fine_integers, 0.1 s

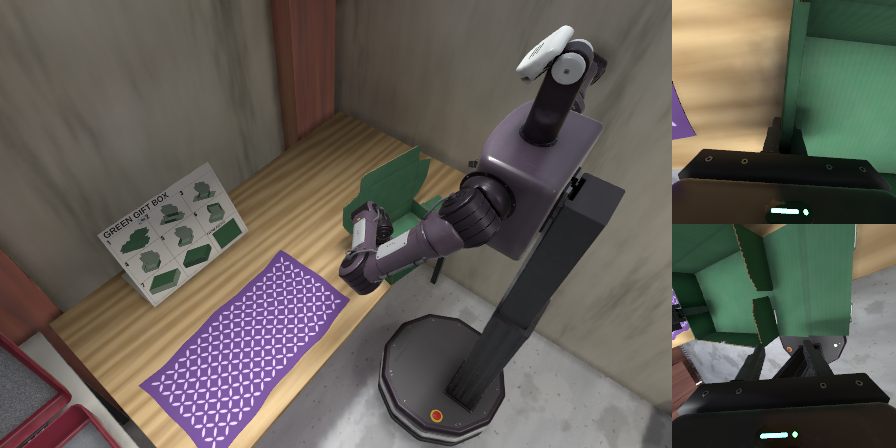R 209 -260 894, 14 48 -87, -24 -83 -50, 55. L 353 89 807, 1 2 -100, -20 -98 -2, 9. Base. Camera -83 854 2073, 40 -50 -77, -77 -64 1
20924,-25951,89371,-25971,3660,-968,5452,35261,8936,80734,-31078,3163,-90,907,0,0,0

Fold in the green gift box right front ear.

19826,-26790,89131,-24902,4325,-1370,5452,35523,10594,80716,-31004,3568,-27,412,16,6,-1
